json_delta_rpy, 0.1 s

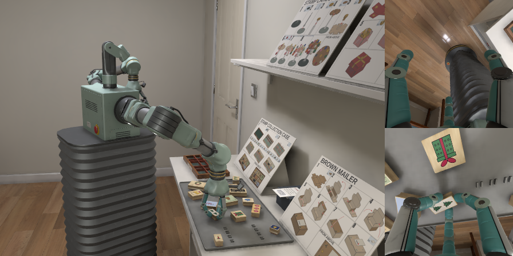R 196 -571 852, 0 0 -100, -91 -41 0, 26, tips 0 -22 146, 17 10 146, -18 11 146. L 303 330 1114, 0 0 -100, 76 -65 0, 142, tips 0 82 147, 71 -41 147, -71 -41 147. Base. Camera -599 -1502 1507, 57 78 -25, 81 -58 2

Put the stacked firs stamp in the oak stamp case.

{"right": {"position": {"x": 3.4, "y": 4.2, "z": 11.2}, "grip": 0.08, "thumb": {"thumb_x": 0.0, "thumb_y": -0.9, "thumb_z": 0.0}, "index": {"index_x": 1.3, "index_y": 0.4, "index_z": 0.4}, "middle": {"middle_x": -1.0, "middle_y": 0.3, "middle_z": 0.4}}}
